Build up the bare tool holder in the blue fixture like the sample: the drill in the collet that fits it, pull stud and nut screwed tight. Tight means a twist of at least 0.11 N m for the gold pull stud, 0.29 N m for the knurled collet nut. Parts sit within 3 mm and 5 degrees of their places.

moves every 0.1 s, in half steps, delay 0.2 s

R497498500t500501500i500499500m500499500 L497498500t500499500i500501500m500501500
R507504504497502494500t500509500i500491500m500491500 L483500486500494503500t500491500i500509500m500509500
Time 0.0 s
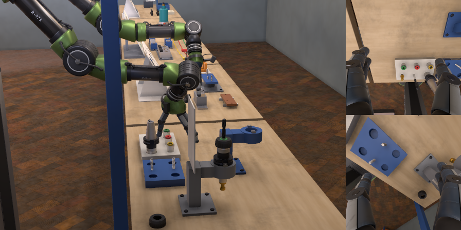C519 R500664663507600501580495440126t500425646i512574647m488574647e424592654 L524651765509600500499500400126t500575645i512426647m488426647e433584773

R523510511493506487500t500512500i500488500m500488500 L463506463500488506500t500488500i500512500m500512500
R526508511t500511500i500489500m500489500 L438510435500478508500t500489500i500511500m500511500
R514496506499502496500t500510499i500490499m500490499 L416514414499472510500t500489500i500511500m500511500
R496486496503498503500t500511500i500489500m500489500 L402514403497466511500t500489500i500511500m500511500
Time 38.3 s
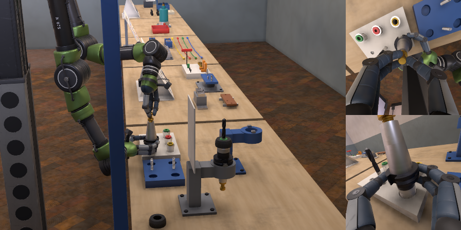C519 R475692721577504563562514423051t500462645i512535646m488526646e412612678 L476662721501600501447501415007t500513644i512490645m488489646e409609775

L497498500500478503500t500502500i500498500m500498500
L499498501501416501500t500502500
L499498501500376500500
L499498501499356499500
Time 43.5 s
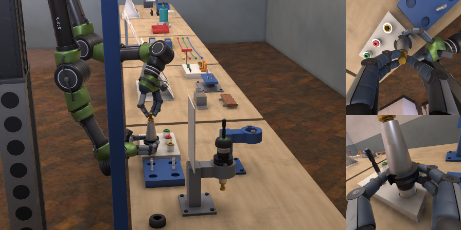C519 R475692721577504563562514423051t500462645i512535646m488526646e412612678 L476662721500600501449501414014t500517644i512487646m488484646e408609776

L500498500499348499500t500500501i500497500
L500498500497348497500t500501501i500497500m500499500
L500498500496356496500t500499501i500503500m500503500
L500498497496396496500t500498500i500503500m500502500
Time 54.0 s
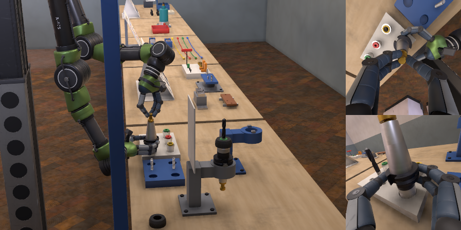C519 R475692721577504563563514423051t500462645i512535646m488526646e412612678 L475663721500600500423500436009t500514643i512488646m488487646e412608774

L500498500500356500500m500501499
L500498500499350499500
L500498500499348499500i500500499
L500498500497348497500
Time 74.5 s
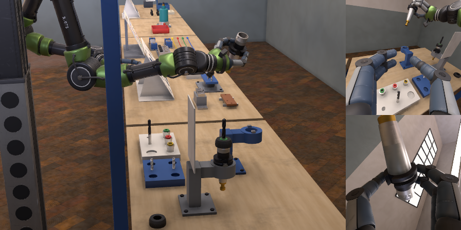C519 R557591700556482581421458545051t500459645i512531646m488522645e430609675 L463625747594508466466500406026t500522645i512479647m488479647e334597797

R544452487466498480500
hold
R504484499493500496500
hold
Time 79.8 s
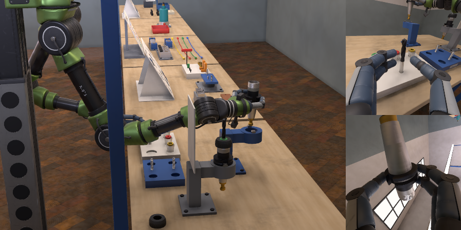C519 R569642698551497586414487550051t500460645i512532646m488523645e443664673 L462685747594507466466500406026t500522645i512479647m488479647e334657797

R499578504
R497582503
R496578501499500499500
R496568501
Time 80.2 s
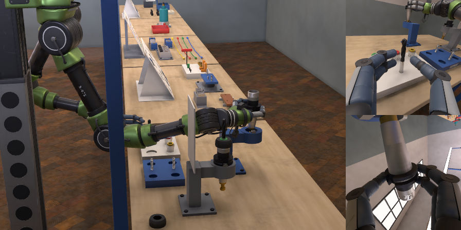C519 R569653699550498587414489549051t500460645i512532646m488523645e441665673 L462685747594507466466500406026t500522645i512479647m488479647e334657797

R496552501
R496536501
R496526501
R496522501
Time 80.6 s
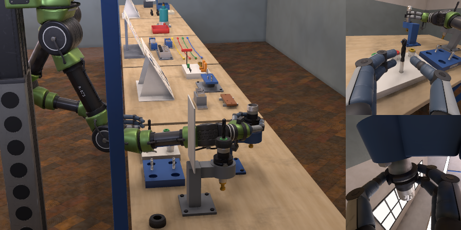C519 R569665699550498587414489549051t500460645i512533646m488523645e440665673 L462685747594507466466500406026t500522645i512479647m488479647e334657797

R497516500
R497512500
hold
hold
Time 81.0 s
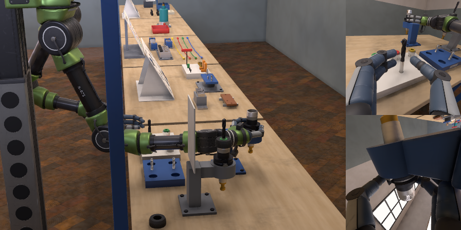C519 R569669699550498587414489549051t500461645i512533646m488524645e440665673 L462685747594507466466500406026t500522645i512479647m488479647e334657797

hold
hold
L520500494
L540500486t500496500i500504500m500505500
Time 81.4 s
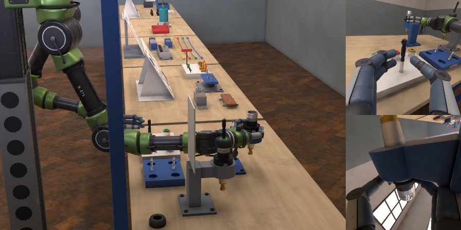C519 R569670699550499587414489549051t500461645i512533646m488524645e441665673 L462685747594507466466500406026t500522645i512479647m488479647e334657797

L554500480t500490500i500511500m500506500
L551500480i500505500m500506500
L535500484t500495500i500506499m500506499
Lt500498499m500503499
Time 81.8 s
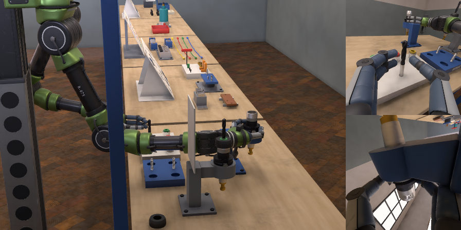C519 R569670699550499587414489549051t500461645i512533646m488524645e441665673 L468685745594507466466500406015t500516645i512484647m488483647e341661797

Lt500492496i500508497m500508497
Lt500498500i500501500m500502500
Lt500492497i500506498m500506498
Lt500486494i500511496m500511496
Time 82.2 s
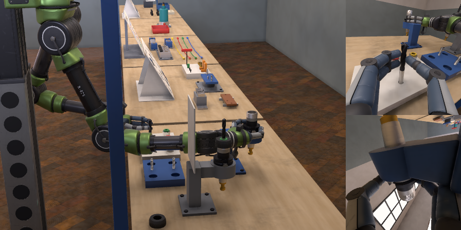C519 R569670699550499587414489549051t500461645i512533646m488524645e441665673 L472685744594507466466500406006t500512644i512488646m488488646e343662797

Lt500483492i500513494m500513494
Lt500486494i500512495m500512495
Lt500494498i500506498m500506498
hold
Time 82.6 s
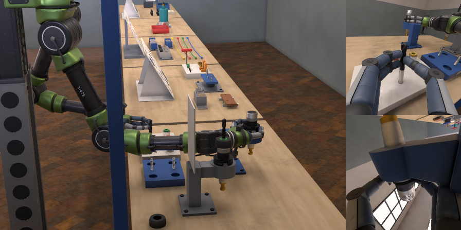C519 R569670699550499587414489549051t500461645i512533646m488524645e441665673 L471685744594507466466500406000t500505642i512492645m488492645e343662797

Lt500496498i500505498m500505498
R497494500500500500500 Lt500499500i500501500m500501500
Lt500502501i500499500m500499500
hold
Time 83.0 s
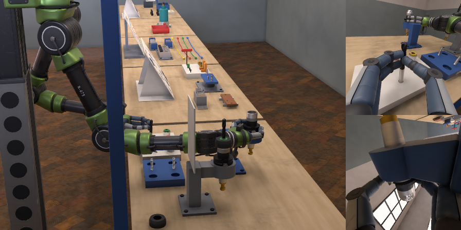C519 R569670699550499587414489549051t500461645i512533646m488524645e441665673 L471685744594507466465500406000t500505642i512492645m488492645e343662797

Lt500501501i500501500m500501500
R497498500t500529492i500478495m500484495
R497500500501500499500t500512498i500491499m500493498 L500488500i500501500m500501500
R497502500503500497500t500499500i500501500m500501500 L500476500
Rt500498500i500502500m500502500 L501462501
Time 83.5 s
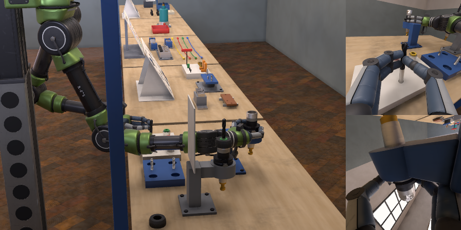C519 R569670699550499587414489549051t500461645i512533646m488524646e441665673 L471685744594507466466500406000t500506643i512492645m488492645e343662797

Rt500497500i500503500m500503500 L501452501
Rt500497500i500503500m500503500 L501446501i500500501m500500501
Rt500490500i500511500m500517500 L503440500t500501501i500499501m500499501
Ri500515500m500520501 L513434501t500502501
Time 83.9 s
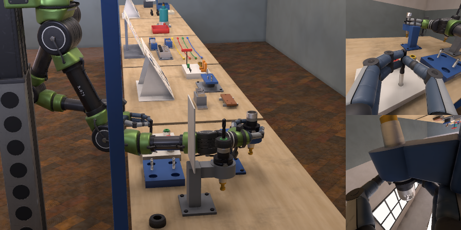C519 R569669699550498587414489549057t500458645i512536646m488527646e441665673 L472679744594507466465500406000t500507643i512492645m488492645e342662797

Rt500495501i500515500 L527430501500502497500t500503501
Rt500500501i500511499 L547430504499502496500t500504502i500498501m500498501
L561434504497504494500
R496502499t500501500 L554450505t500502501
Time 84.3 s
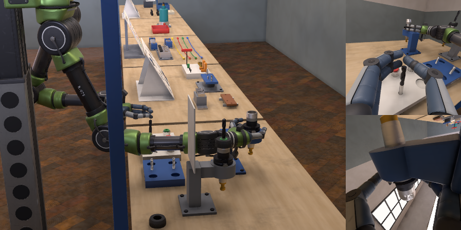C519 R569670699550498587414489549081t500449645i512550647m488546647e441665673 L474670744594507465465500406001t500509644i512491646m488491646e344663796

Ri500501500m500501500 Lt500501500
Ri500499501 L514486503
Ri500497501
Ri500496501
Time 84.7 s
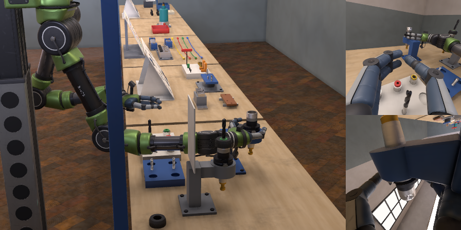C519 R569670698550498587414489549083t500451646i512554646m488547647e441665673 L482662745593505464464500407004t500511646i512490647m488490647e351666792

Ri500496500
R499498501500500500500i500496500
hold
Ri500497500
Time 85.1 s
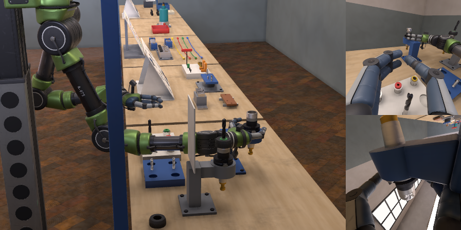C519 R569670698550498587414489549081t500451645i512550647m488547647e441665673 L482662745593504464464500407005t500512646i512490647m488490647e351666792

hold
hold
R490494484 L480498509501500499500t500504500i500496500m500496500
R479488470501500501500 L462498516503500497500t500511500i500489500m500489500
R469480466504504510500 L439500521504500496500t500510500i500490500
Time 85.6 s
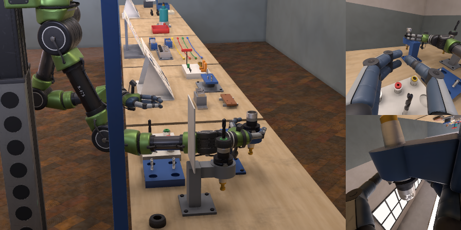C519 R569669698550499587414489549080t500451645i512547647m488547647e441665673 L482662745593504464464500407006t500512646i512489647m488489647e351666792

R463472472507506521500 L428504524503500494500
R462468487510510532500i500501500 L419512524503498494500
R463464503513514544500t500504500i500496500m500496500 L421524523
R463464520516516552500t500512500i500488500m500488500 L428540516501498499500
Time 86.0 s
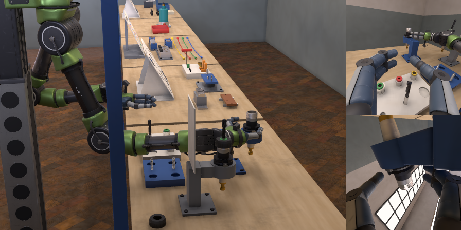C519 R563665693553501585417477551079t500451645i512547647m488547647e436667673 L470663749593503464464503407026t500522646i512479647m488479647e340661792

R462460530521520561500t500512500 L441554509501498501500
R455458540529524571500t500512500i500488500m500488500 L453566502501498504500
R449456548534528579500t500503500i500498500m500498500 L467574496499500507500
R444456557540530582500t500514497i500490498m500490498 L480574492499500507500
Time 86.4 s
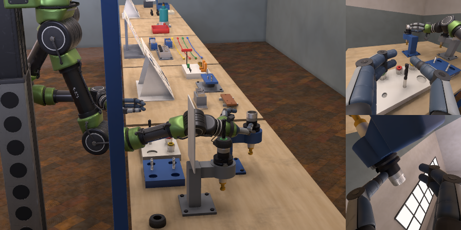C519 R557660698559511580436446554055t500463646i512535647m488535647e431669675 L461671750594504465465503406026t500522646i512479647m488479647e331655792

R441462562544530583500t500524493i500481496m500481496 L493568490497500506500
R439470567548532582500t500502500i500497500m500497500 L504556487497500506500
R437478570551532582500t500495502i500503501m500502501 L514542486
R435488571553534580500i500507502m500507502 L518526487
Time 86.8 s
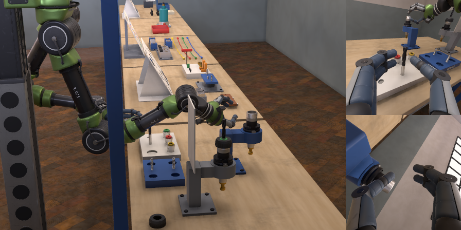C519 R548654708565521573477414545031t500476643i512525645m488525645e432669678 L461682748593506465465500406026t500522646i512479647m488479647e332656795

R434498570554536579500 L518514490
R431508570554540576500 L513506493
R430518568553542575500
R428530567551546573500
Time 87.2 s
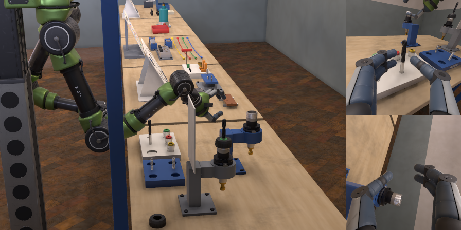C519 R539654717569528567518404522043t500470645i512530646m488530647e432669680 L463685747593507465465500406026t500522646i512479647m488479647e335658796

R430542565548550573500
R430556563544552575500
R428566561538554575500
R430578560534554576500
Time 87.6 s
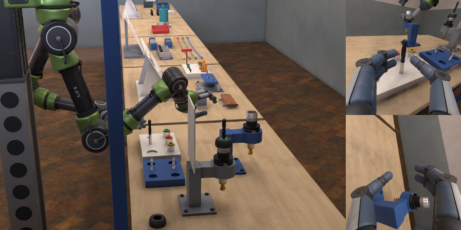C519 R529660727572540556555418488043t500470645i512530646m488530647e427670682 L464685746593507465465500406026t500522646i512479647m488479647e336658797

R428588561529554579500
R430600563524552583500
R430606565519548583500
R438596562513540575500
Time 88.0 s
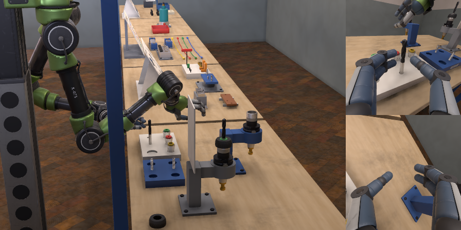C519 R518674736565562544575451457043t500469645i512530646m488530647e421671684 L464685746593507465465500406026t500522646i512479647m488479647e336658797

R451578555509530562500
R469550537506518540500
R482526518
hold
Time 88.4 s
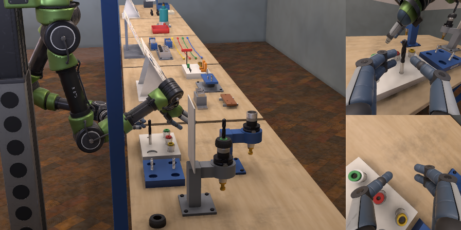C519 R509688745546581537578483439043t500469645i512530646m488530647e421671685 L464685747593507465465500406026t500522646i512479647m488479647e336658797

hold
R497498500501500501500
hold
hold
hold
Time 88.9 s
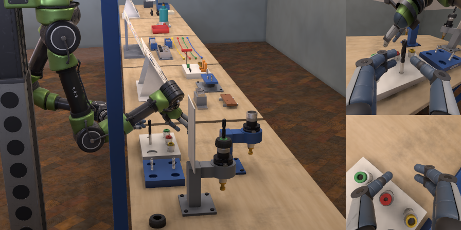C519 R508689746545582537578485439043t500469645i512530646m488530647e421671686 L464685746593507465465500406026t500522646i512479647m488479647e336658797

hold
R500500497
R503502497
hold
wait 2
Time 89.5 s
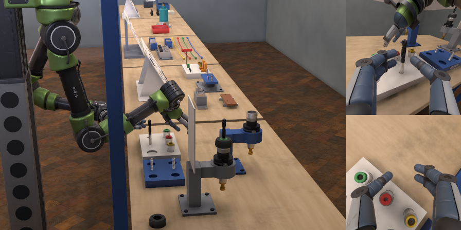C519 R508689745545582537578485439043t500469645i512530646m488530647e421671686 L464685746593507465465500406026t500522646i512479647m488479647e336658797

hold
L518500490500498500500
L537500483
L549500479
L547502481
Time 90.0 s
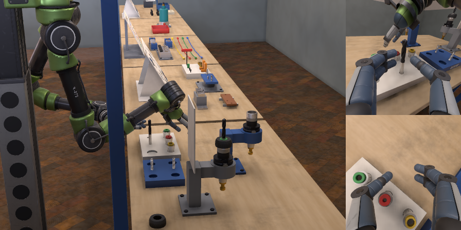C519 R508689745545582537578485439043t500469645i512530646m488530647e421671686 L465685746594507465465500406026t500522646i512479647m488479647e338659797

L532502487
hold
hold
hold
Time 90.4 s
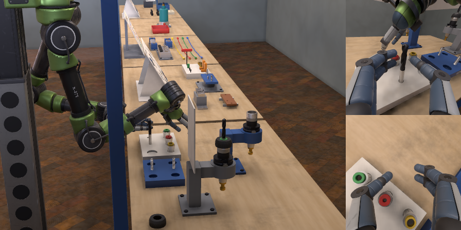C519 R509690745545582537578485439043t500469645i512530646m488530647e421671686 L472685743594507466466500406026t500522646i512479647m488479647e344662797

hold
Lt500495500i500505500m500509500
Lm500510500
Lt500495500i500505500m500505500
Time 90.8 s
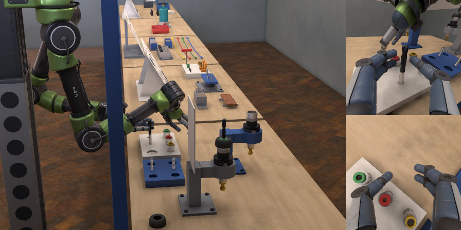C519 R508689745545582537578485439043t500469645i512530646m488530647e421671686 L472685743594507466466500406024t500521646i512480647m488480647e344663797

Lt500495500i500505500m500505500
Lt500495500i500505500
Lt500497499i500502499m500503499
Lt500491496i500507497m500508497
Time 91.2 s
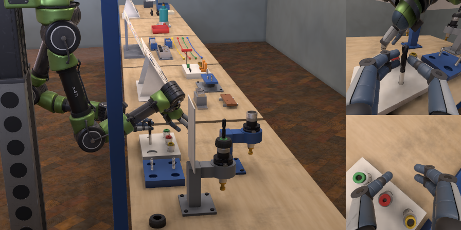C519 R508689745545582537578485439043t500469645i512530646m488530647e421671686 L472685743594507466466500406011t500515646i512486647m488488647e344663797

Lt500486493i500510495m500513494
Li500510496
Lt500486494i500510496m500514494
Lt500485493i500512496m500515494
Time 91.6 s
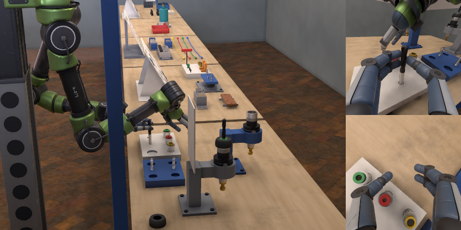C519 R508689745545582537578485439043t500469645i512530646m488530647e421671686 L472685743594507466466500406006t500512644i512489645m488489646e344663797

Lt500484492i500512495
Lt500484493
Lt500485493
Lm500515493
hold
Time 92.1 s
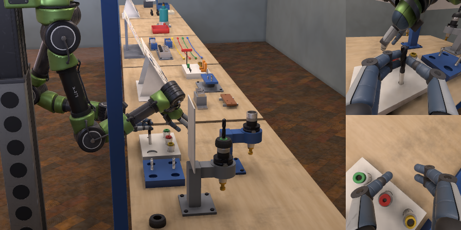C519 R508689745545582537578485439043t500469645i512530646m488530647e421671686 L472685743594507466466500406005t500511644i512489645m488489646e344663797

hold
L499476499
L499452499
L501420501
L506398508503496497500
L524378527510490493500
L547366544516484487500
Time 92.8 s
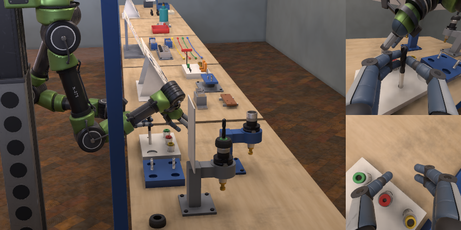C519 R508689745545582537578485439043t500469645i512530646m488530647e421671686 L473675744594507466466500406005t500511644i512489645m488489646e343662797

L575366561520478483500
L599374565523476480500
L620388558521478482500
L639400542517484486500t500486494
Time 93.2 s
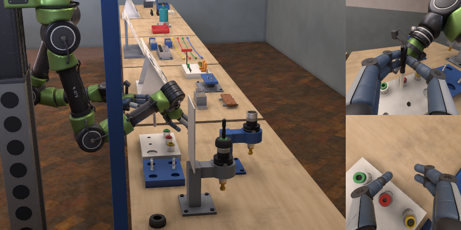C519 R508689745545582537578485439043t500469645i512530646m488530647e421671686 L483655752597503476475512404005t500511644i512489645m488489646e349665792

L651416515510492493500
L660430489501502499500
L661446460494512506500
L658458437487520510500
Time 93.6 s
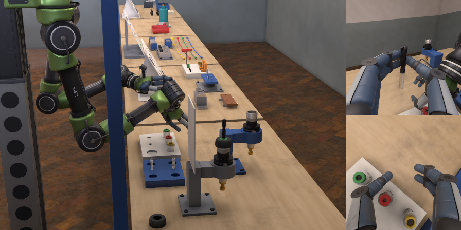C519 R508689745545582537578485439043t500469645i512530646m488530647e421671686 L506641756598499481482520404005t500512644i512489645m488490646e375672789

L652468415482528516500
L640476402479532518500
L617482405479530518500
L589488419482526516500
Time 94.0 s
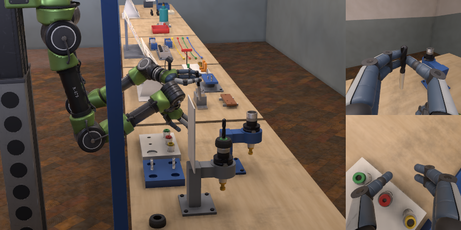C519 R508689745545582537578485439043t500469645i512530646m488530647e421671686 L531636745595503469469510406005t500512644i512489645m488490646e406670786

L554492446
L524494470494510506500
Lt500487495
L500498497
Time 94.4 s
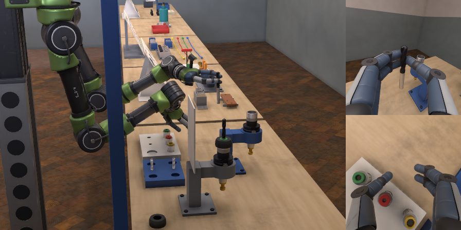C519 R509690745545582537578485439043t500469645i512530646m488530647e421671685 L543635736591506459459501409005t500512644i512489645m488489646e421666784

R497498500
hold
hold
R497490500e503490500 L497488500e503490500
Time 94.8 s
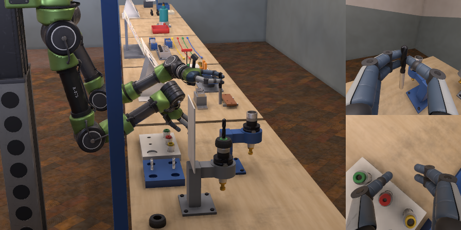C519 R508689745545582537578485439043t500469645i512530646m488530647e421671685 L543635735590507458458500409005t500512644i512490645m488490646e422665784

R497474500e503474500 L497472500t500487495m500514494e503474500
R497454500e504458501 L497454500e503458500
R497438500e507448501 L497438500e506446500
R499432501e508444503 L497432500i500511495m500513494e506442500
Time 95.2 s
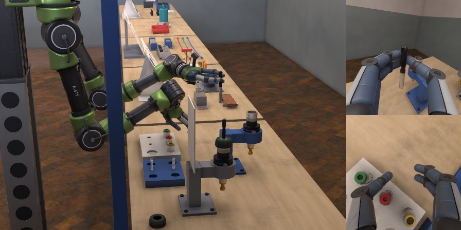C519 R508685745544582537578485439043t500469645i512530646m488530647e421668685 L543630735590507458458500409005t500512644i512490645m488490646e422663784

R499434501e506442503 L497434500e506442500
R499438501e504442501 L497438500e503442500
R499442499e503442500 L497442500t500488495i500510496e501442501
R499450499e500442500 L497448500e499442501
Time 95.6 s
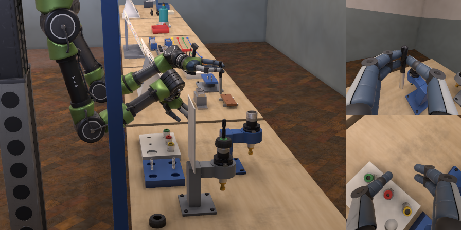C519 R508676745545582537578485439043t500469645i512530646m488530647e422659686 L543621735590507458458500409005t500512644i512490645m488490646e422654784

R499464499e499450499 L497462500e497452500
R497480500
hold
hold
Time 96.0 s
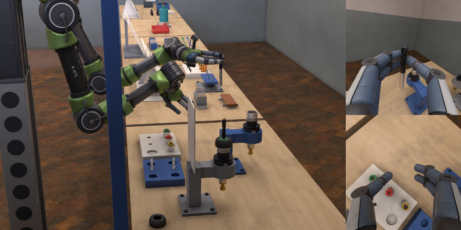C519 R508670745545582537578485439043t500469645i512530646m488530647e421651685 L543615735590507458458500409005t500512644i512490645m488490646e422646784

hold
R475512517
R446530534
R417548553499500501500
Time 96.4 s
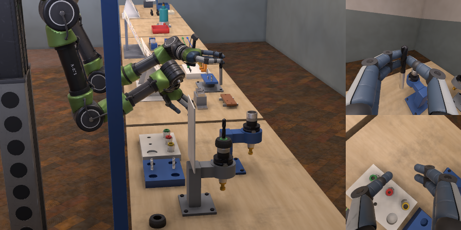C519 R508670746545582537578485439043t500469645i512530646m488530647e421651685 L543615735590507458458500409005t500512644i512490645m488490646e422646784

R401556563
R403560564
R415558557
R445552541
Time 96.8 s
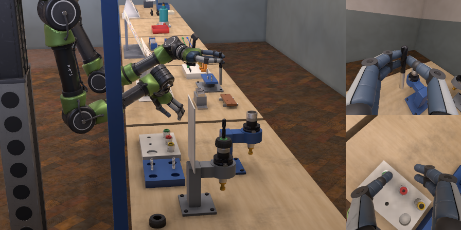C519 R494678754544582536578485439043t500469645i512530646m488530647e411653683 L543615735590507458458500409005t500512644i512490645m488490646e422646784

R472542526
R489528511
hold
L497498500
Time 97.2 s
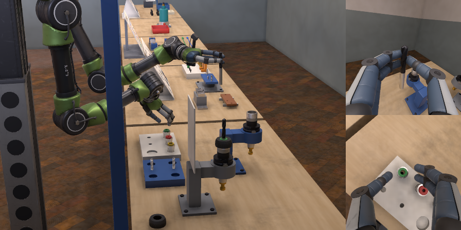C519 R488686760544582536578485439043t500469645i512530646m488530647e407653681 L543615735590507458458500409005t500512644i512490645m488490646e422645784

hold
hold
R504520504
R510542507
R514554508
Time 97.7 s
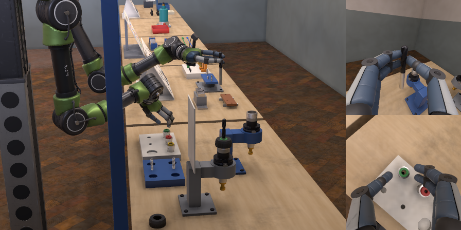C519 R488687760544582536578485439043t500469645i512530646m488530647e406653681 L543615735590507458458500409005t500512644i512490645m488490646e422645784

R513552510
R509536506
R503520503
hold
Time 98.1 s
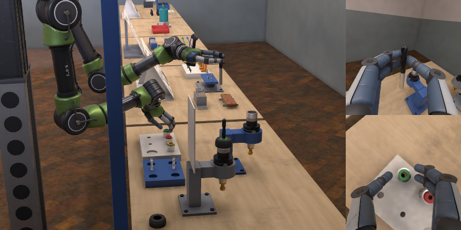C519 R490695761544582536578486439043t500469645i512530646m488530647e408653682 L543615735590507458458500409005t500512644i512490645m488490646e422646784

Rt500504500i500496500m500496500
Rt500508500i500493500m500493500
Rt500507499i500494499m500494499
Rt500502500i500498500m500497500
